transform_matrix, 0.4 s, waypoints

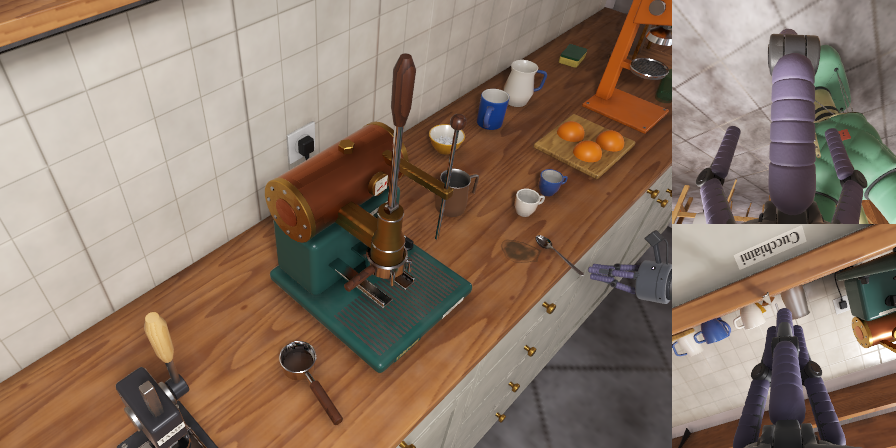R 129 -684 36, 73 -56 -40, 54 82 -16, 12. L 571 -16 55, 0 0 -100, 0 -100 0, 102. Camera 690 138 995, 1 -71 -71, -100 -2 0
right matrix: -0.422 0.543 0.726 0.129 0.100 0.824 -0.558 -0.684 -0.901 -0.163 -0.402 0.036; gripper: 0.012
left matrix: 1.000 0.000 -0.002 0.571 0.000 -1.000 0.002 -0.016 -0.002 -0.002 -1.000 0.055; gripper: 0.102

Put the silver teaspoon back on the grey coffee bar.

right matrix: -0.732 0.016 0.681 0.143 -0.377 0.823 -0.425 -0.708 -0.567 -0.568 -0.596 0.044; gripper: 0.011
left matrix: 1.000 0.000 -0.001 0.571 0.000 -1.000 0.001 -0.016 -0.001 -0.001 -1.000 0.055
